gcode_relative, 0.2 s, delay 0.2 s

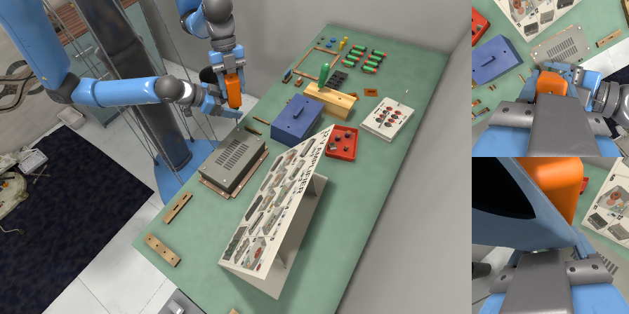R 385 43 190, 52 63 -57, 77 -63 0, 76. L 395 33 265, 30 -24 -92, -63 -78 0, 46. Base. Camera 785 -396 780, -39 39 -83, 80 59 -9

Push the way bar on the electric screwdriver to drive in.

T2 G91 G1 X0.0 Y0.0 Z0.0 A0.0 B0.0 C0.0 S36.6
